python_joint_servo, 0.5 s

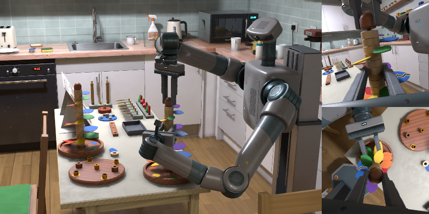R joints 110 2 -80 84 -71 102 -134, 530 104 338, 0 0 -100, 65 -76 0, 35. L joints 44 33 -31 88 138 -90 -68, 532 106 223, -45 -89 0, -89 45 0, 39. Torso joints 569. Base. Camera 867 1934 868, -16 -95 -29, -99 16 0
right.servo_j([1.919, 0.035, -1.391, 1.468, -1.240, 1.781, -2.347])
right.gripper.move(0.035)
left.servo_j([0.766, 0.568, -0.533, 1.543, 2.408, -1.570, -1.180])
left.gripper.move(0.039)
torso.move(0.569)
base.move(0.000, 0.000, 0.000)

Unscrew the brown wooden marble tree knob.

right.servo_j([2.049, 0.043, -1.575, 1.460, -1.099, 1.636, -1.400])
right.gripper.move(0.046)
left.servo_j([0.767, 0.569, -0.534, 1.544, 2.408, -1.570, -1.178])
left.gripper.move(0.027)
